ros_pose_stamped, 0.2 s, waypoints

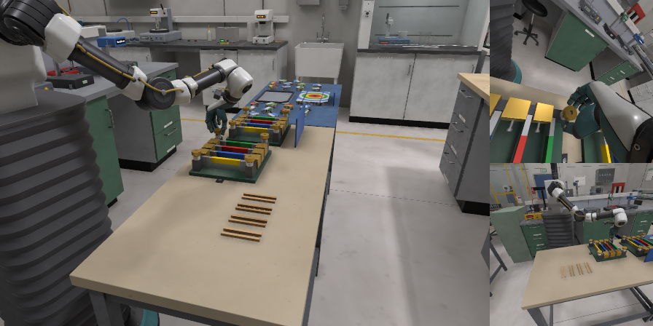R 529 -309 934, 0 0 -100, 10 100 0, 34, tips 15 23 124, 21 72 125, 4 71 125, -12 73 122, -28 74 110. Base. Camera -470 -1043 1381, 77 47 -43, 52 -86 -1
pose: {position: {x: 0.5295, y: -0.3093, z: 0.9340}, orientation: {x: 0.050, y: 0.999, z: 0.000, w: 0.001}}
gripper: {position: 0.0338}
thumb: {thumb_x: 0.0150, thumb_y: 0.0226, thumb_z: 0.1243}
index: {index_x: 0.0213, index_y: 0.0716, index_z: 0.1251}
middle: {middle_x: 0.0040, middle_y: 0.0712, middle_z: 0.1254}
ring: {ring_x: -0.0125, ring_y: 0.0725, ring_z: 0.1220}
little: {little_x: -0.0277, little_y: 0.0742, little_z: 0.1095}
base: {forward: 0.0000, left: 0.0000, turn_left: 0.000}

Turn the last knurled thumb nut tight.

pose: {position: {x: 0.5285, y: -0.3107, z: 0.9343}, orientation: {x: 0.052, y: 0.999, z: -0.001, w: 0.000}}
gripper: {position: 0.0340}
thumb: {thumb_x: 0.0152, thumb_y: 0.0230, thumb_z: 0.1243}
index: {index_x: 0.0213, index_y: 0.0712, index_z: 0.1251}
middle: {middle_x: 0.0040, middle_y: 0.0709, middle_z: 0.1250}
ring: {ring_x: -0.0124, ring_y: 0.0727, ring_z: 0.1220}
little: {little_x: -0.0277, little_y: 0.0746, little_z: 0.1095}
base: {forward: -0.0001, left: -0.0001, turn_left: 0.000}
